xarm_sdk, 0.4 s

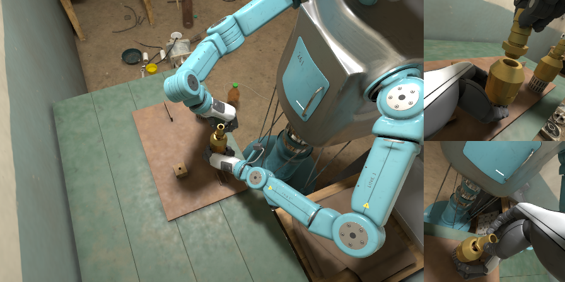R 410 56 970, 0 0 -100, -95 32 0, 16, tips 15 31 124, 24 61 125, 6 62 125. L 411 56 827, -13 -80 -59, -99 16 -1, 42, tips 15 -18 124, 21 -74 125, 4 -75 125. Base. Camera 569 457 1664, -15 -45 -88, -96 26 3
right.set_servo_cartesian([409.7, 55.8, 970.2, 180.0, 0.1, -108.7])
right.set_gripper_position(141)
right.move_thumb(14.8, 30.6, 124.0)
right.move_index(23.8, 60.6, 125.3)
right.move_middle(6.2, 62.4, 125.3)
left.set_servo_cartesian([411.4, 56.1, 826.9, -179.5, -54.1, -99.7])
left.set_gripper_position(374)
left.move_thumb(14.6, -17.6, 124.3)
left.move_index(21.3, -74.3, 125.5)
left.move_middle(4.0, -75.4, 125.3)
base.move(0.0, 0.0, 0.0)

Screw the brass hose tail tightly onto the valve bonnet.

right.set_servo_cartesian([410.0, 52.9, 965.6, 180.0, 0.1, -108.7])
right.set_gripper_position(9)
right.move_thumb(15.8, 46.6, 119.0)
right.move_index(22.1, 51.4, 122.3)
right.move_middle(5.9, 53.6, 121.2)
left.set_servo_cartesian([411.3, 56.5, 828.0, -179.6, -54.2, -99.6])
left.set_gripper_position(242)
left.move_thumb(19.6, -56.0, 111.3)
left.move_index(20.5, -50.3, 118.5)
left.move_middle(4.3, -59.8, 120.6)
base.move(0.1, -0.1, 0.0)
